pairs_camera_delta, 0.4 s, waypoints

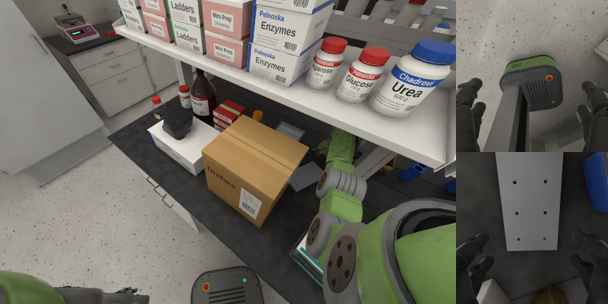R 455 59 865, 0 62 78, -45 -70 56, 109, tips 18 -63 147, 18 62 147, -18 62 147, -18 -63 147. L -441 674 733, 29 62 73, 12 -78 62, 126, tips 18 74 147, 18 -74 147, -18 -74 147, -18 74 147. Base. Head -8 51. Camera 1688, 0 -62 -78

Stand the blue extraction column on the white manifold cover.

R: position x=-24 y=-14 z=-56 rotation rx=+0.7 ry=+0.3 rz=-1.4 grip=-29 thumb thumb_x=+0 thumb_y=+13 thumb_z=+0 index index_x=+0 index_y=-17 index_z=+0 middle middle_x=+0 middle_y=-17 middle_z=+0 ring ring_x=+0 ring_y=+19 ring_z=+0 | L: ring ring_x=+0 ring_y=+0 ring_z=+0 | base forward=+0 left=+0 turn_left=+0.0
